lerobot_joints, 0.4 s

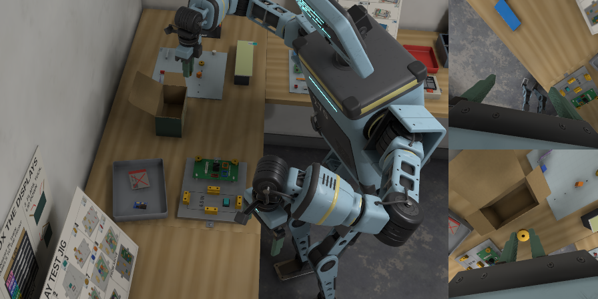R joints 108 74 -75 111 -87 102 81, 427 -410 220, 0 -1 -100, -70 -71 1, 24. L joints 128 55 -88 89 100 -106 45, 512 361 306, 0 0 -100, 17 -98 0, 110. Torso joints 448. Base. Camera 958 1077 1430, -30 -64 -71, -93 38 5
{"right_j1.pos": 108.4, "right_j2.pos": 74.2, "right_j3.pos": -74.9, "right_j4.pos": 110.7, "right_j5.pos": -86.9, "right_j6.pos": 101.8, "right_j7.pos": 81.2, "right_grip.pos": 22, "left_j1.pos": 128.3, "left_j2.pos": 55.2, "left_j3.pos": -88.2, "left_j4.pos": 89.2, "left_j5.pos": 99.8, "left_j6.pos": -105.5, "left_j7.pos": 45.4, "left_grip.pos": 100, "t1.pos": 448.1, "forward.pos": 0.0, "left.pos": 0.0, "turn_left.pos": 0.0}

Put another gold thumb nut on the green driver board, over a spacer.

{"right_j1.pos": 108.8, "right_j2.pos": 60.0, "right_j3.pos": -75.3, "right_j4.pos": 111.2, "right_j5.pos": -87.0, "right_j6.pos": 101.8, "right_j7.pos": 73.9, "right_grip.pos": 0, "left_j1.pos": 128.4, "left_j2.pos": 55.2, "left_j3.pos": -88.2, "left_j4.pos": 89.2, "left_j5.pos": 99.8, "left_j6.pos": -105.5, "left_j7.pos": 45.4, "left_grip.pos": 100, "t1.pos": 448.0, "forward.pos": 0.0, "left.pos": 0.1, "turn_left.pos": 0.0}
